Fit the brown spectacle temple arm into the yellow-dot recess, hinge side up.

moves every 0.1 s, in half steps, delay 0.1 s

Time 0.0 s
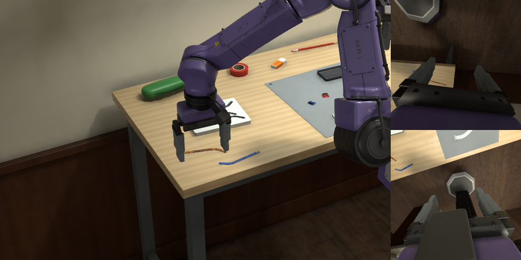C535 R598692604500600500594500533094e680628587 L496719541500600500406500467094e568620535

hold
L500502504500504500500
L501506512498510498496
L502512528494524499500
L504520546490538497497
L504530568486556499500
L504538586482570500495
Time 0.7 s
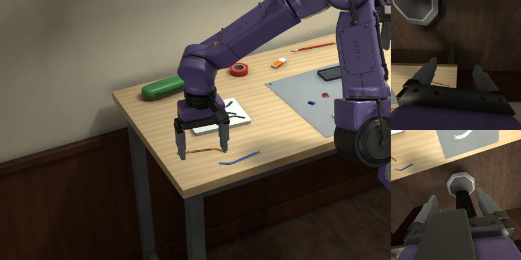C535 R598692604500600500594500533094e680628587 L496720543501600498403500475087e567621537

L505542600480580500500e495536555
L508546608480586502497e499542560
L508546612480588504500
L508548614481588508496
L508546614481588510500
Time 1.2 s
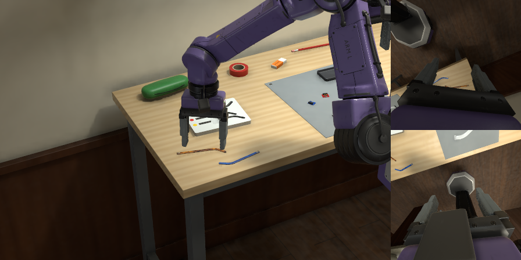C535 R598692604500600500594500533094e680628587 L497728561496599486403500524079e566628546

L510548616481588512496
L510548616483588514500e514542545
L513548617485590515496e507536536
L513550617487590517500e507538534
L513556617490590519497e503538532
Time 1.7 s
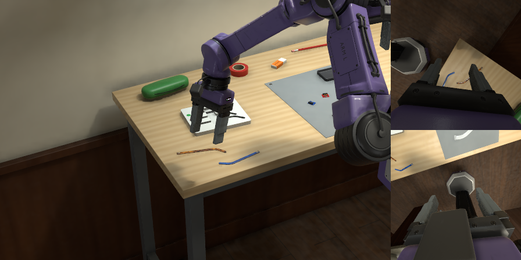C535 R598692604500600500594500533094e680628587 L499737584477595480436501577067e568637557

L512564611494582519500e501544534
L513574599496572518500e501550536
L511572575499554514500e503548534
L508564547499536508500
L504544524
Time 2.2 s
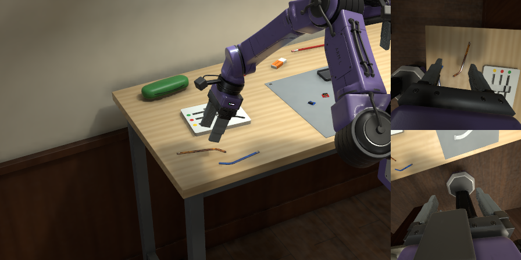C535 R598692604500600500594500533094e680628587 L501749602461591490476501597064e568645562

L501526508
L498512502502502502500
hold
hold
hold
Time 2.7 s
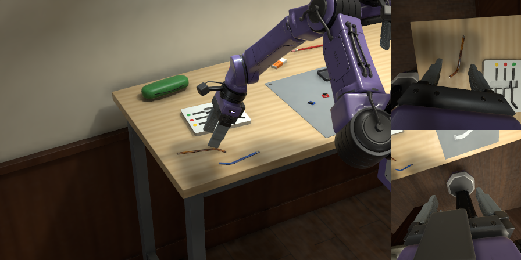C535 R598692604500600500594500533094e680628587 L501754605458591493484500599064e568648565

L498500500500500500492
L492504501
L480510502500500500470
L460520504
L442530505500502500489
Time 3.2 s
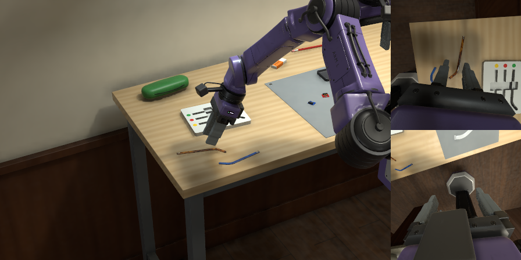C535 R598692604500600500594500533094e680628587 L500755605458591493484500599034e567649565

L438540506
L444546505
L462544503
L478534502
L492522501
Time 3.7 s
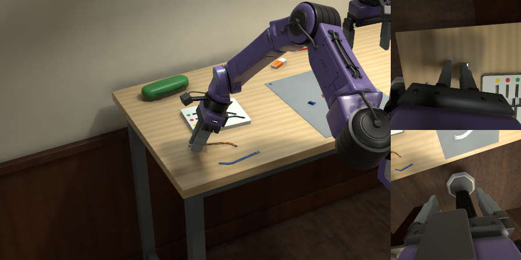C535 R598692604500600500594500533094e680628587 L490763606459591493485500599022e559656567

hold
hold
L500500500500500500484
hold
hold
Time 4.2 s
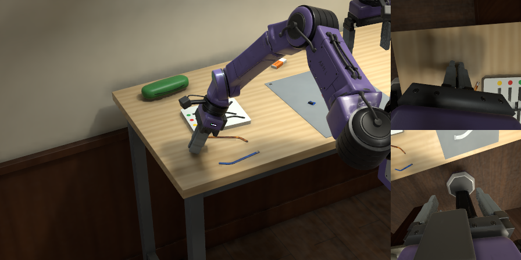C535 R598692604500600500594500533094e680628587 L489764606458591493485500599003e557658567

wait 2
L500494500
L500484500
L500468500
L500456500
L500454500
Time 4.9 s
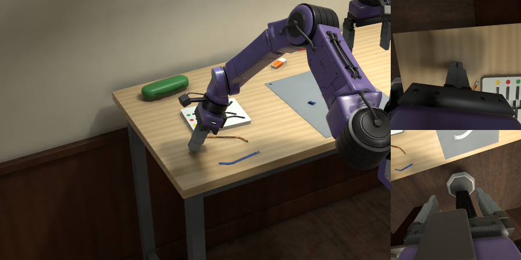C535 R598692604500600500594500533094e680628587 L489761606458591493485500599003e558656566

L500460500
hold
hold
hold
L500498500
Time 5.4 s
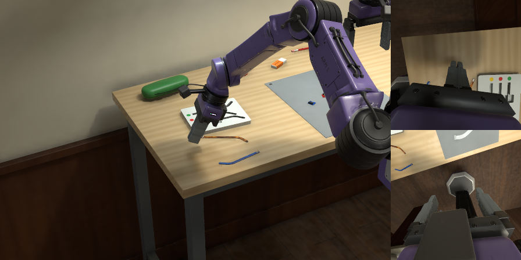C535 R598692604500600500594500533094e680628587 L489756606458591493485500599003e558652565

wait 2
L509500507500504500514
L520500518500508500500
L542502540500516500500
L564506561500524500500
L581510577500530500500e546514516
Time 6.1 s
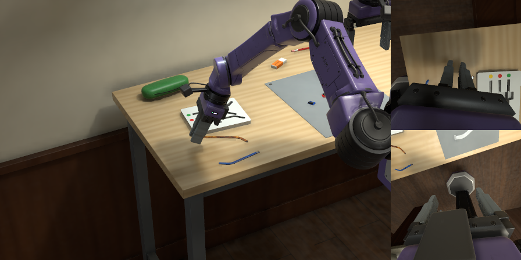C535 R598692604500600500594500533094e680628587 L492756609458591495489500599017e560653566

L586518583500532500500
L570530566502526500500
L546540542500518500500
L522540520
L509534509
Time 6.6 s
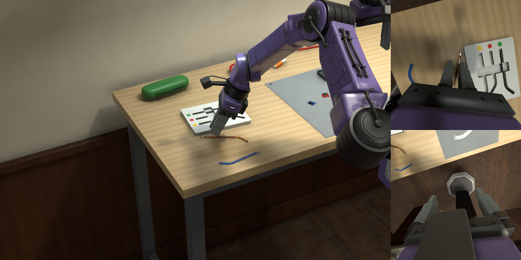C535 R598692604500600500594500533094e680628587 L504760621458591502505500600017e566656568

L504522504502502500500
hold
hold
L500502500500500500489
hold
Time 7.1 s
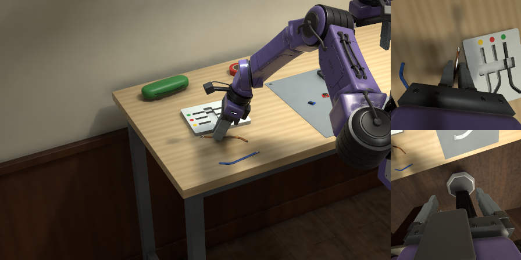C535 R598692604500600500594500533094e680628587 L506764622458591503507500600017e566659570

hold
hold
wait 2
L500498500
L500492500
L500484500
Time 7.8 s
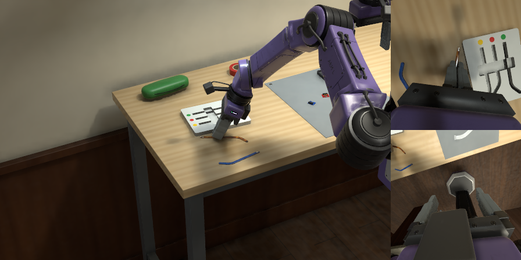C535 R598692604500600500594500533094e680628587 L506764622458591503507500600006e566659570

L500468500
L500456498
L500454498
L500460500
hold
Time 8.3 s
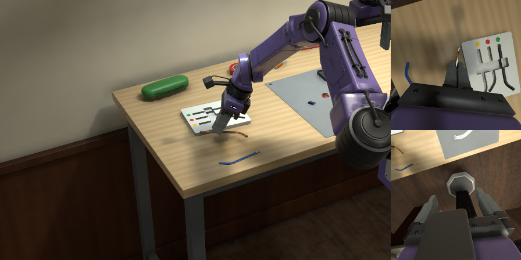C535 R598692604500600500594500533094e680628587 L506759622458591503507500600006e567655568

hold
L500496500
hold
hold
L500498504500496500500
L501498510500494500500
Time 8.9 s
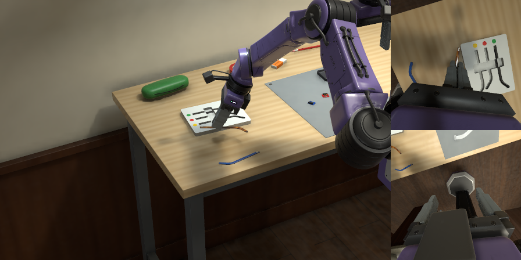C535 R598692604500600500594500533094e680628587 L506756622458591503507500600006e567654567

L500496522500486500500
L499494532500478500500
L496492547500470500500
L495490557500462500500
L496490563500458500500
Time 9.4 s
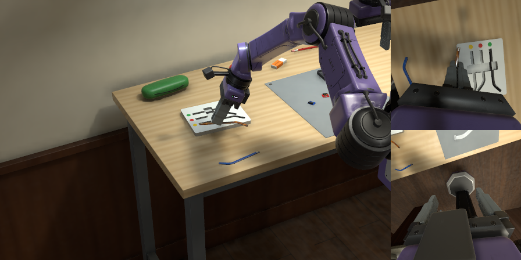C535 R598692604500600500594500533094e680628587 L505755628458591497493500600006e565660570

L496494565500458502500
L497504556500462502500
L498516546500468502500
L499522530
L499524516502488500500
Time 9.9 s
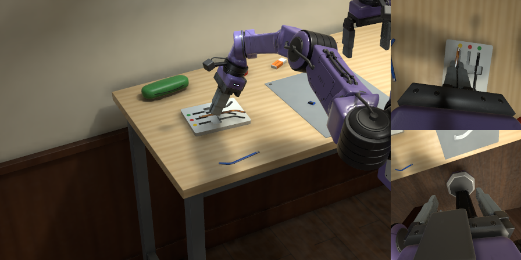C535 R598692604500600500594500533094e680628587 L505755638459590487471501596006e559675573

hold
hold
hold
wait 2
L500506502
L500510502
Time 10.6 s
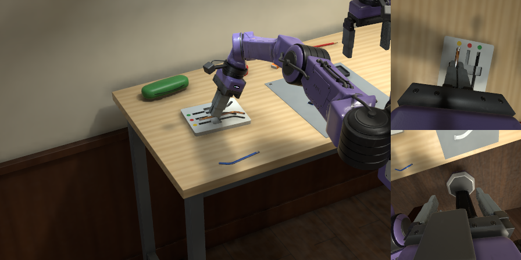C535 R598692604500600500594500533094e680628587 L504758639460591486467500594006e556683572

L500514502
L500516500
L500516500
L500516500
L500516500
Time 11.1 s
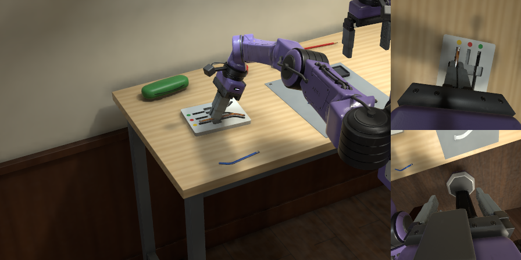C535 R598692604500600500594500533094e680628587 L505760640460591486467500594006e556687572

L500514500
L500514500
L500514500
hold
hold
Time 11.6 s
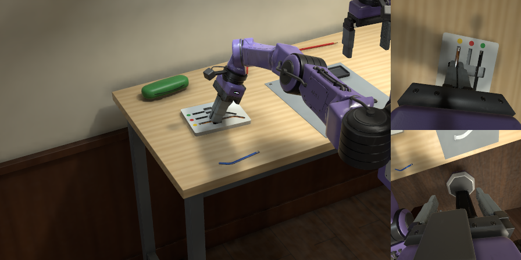C535 R598692604500600500594500533094e680628587 L504763640460591486467500594006e555690572

hold
hold
L500502500500500500504
L500498500
L500492500
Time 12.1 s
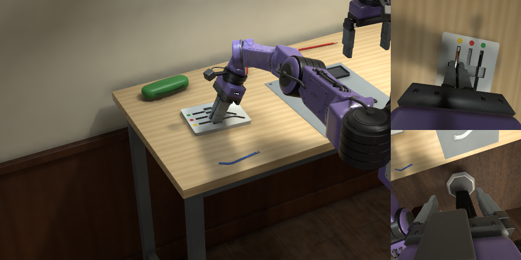C535 R598692604500600500594500533094e680628587 L504763640460591486467500594010e555690572

L500480500
L500462500
L504442500500500500528
L516420505
L529402509500500500524
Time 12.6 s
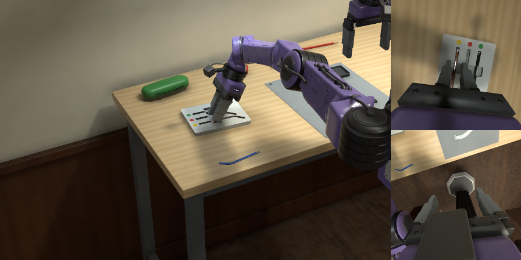C535 R598692604500600500594500533094e680628587 L505758640460591486467500595038e557683572

L539398513
L543406512498500500507
L537426511
L529448507
L516468505
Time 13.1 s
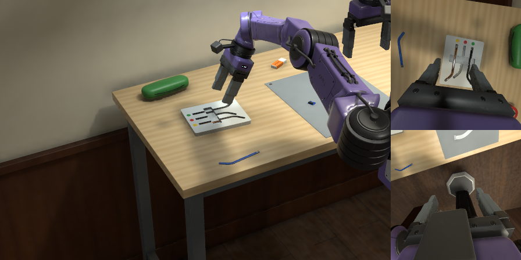C535 R598692604500600500594500533094e680628587 L511741642460590486468500595070e561673572

hold
hold
hold
hold
hold
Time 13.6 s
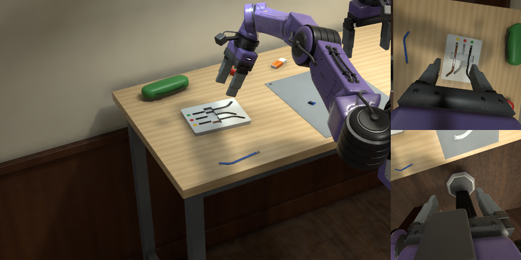C535 R598692604500600500594500533094e680628587 L513738643460591486467500595070e561672572

hold
hold
hold
hold
hold
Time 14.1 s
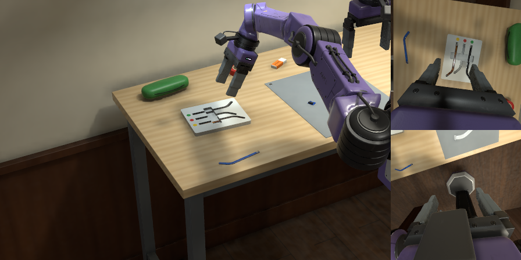C535 R598692604500600500594500533094e680628587 L513738643460590486467500595070e561672572

hold
hold
hold
hold
hold
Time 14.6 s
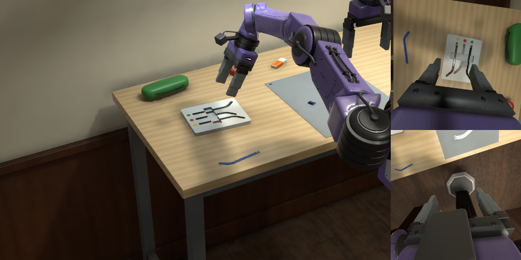C535 R598692604500600500594500533094e680628587 L513738643460590486467500595070e561672572

done
